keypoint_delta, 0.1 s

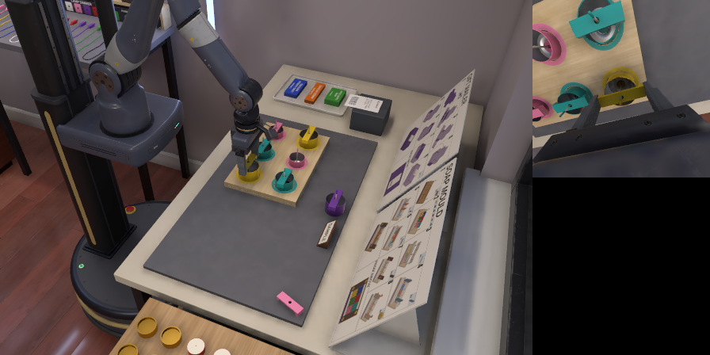R -50 889 1053, 1 100 0, -38 0 -92, 77. Base. Camera 971, 0 67 74, 100 0 0

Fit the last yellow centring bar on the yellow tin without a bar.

R500506500498499496501499505 B500500500
